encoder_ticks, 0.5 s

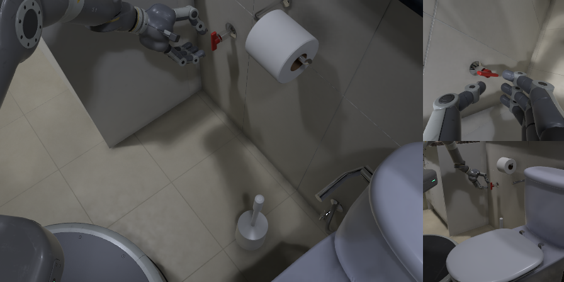R joints -85 72 7 68 -96 52 -96, 257 768 501, 65 36 -67, -33 -66 -68, 31, tips 0 -28 176, 30 26 178, 0 26 178, -30 26 178. Torso joints 487. Camera 414 70 1297, -8 45 -89, 99 13 -3
1084,2864,2122,2817,954,2636,954,31,0,-28,176,30,26,178,0,26,178,-30,26,178,487

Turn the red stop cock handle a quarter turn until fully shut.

1111,2863,2107,2835,933,2594,988,32,0,-29,176,30,26,178,0,26,178,-30,26,178,487
